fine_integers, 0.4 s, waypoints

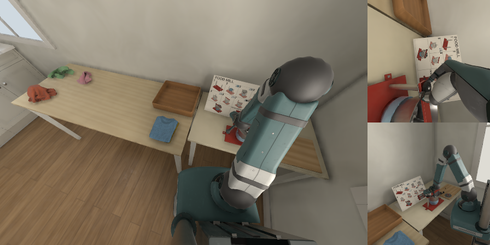R 486 -167 169, 10 -46 -88, 98 20 0, 12, tips 15 27 124, 15 65 125, 7 43 72. Base. Head 2 56. Camera 11 175 863, 55 2 -83, 3 -100 0
48561,-16670,16902,17237,21207,-4275,1243,1510,2657,12372,1505,6470,12457,662,4329,7204,0,0,0,287,9836

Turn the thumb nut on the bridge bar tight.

48649,-16857,17056,22588,19782,-2204,44,1908,6158,10990,2124,3359,11078,665,4330,6810,0,0,1,275,9836
